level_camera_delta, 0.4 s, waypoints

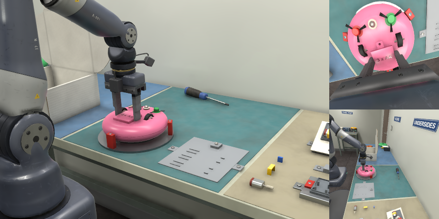R -122 384 965, 0 100 0, 81 0 -59, 59. Base. Camera 464, -2 36 93, 100 5 0

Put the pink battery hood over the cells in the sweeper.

R502502502500500500496 B500500500
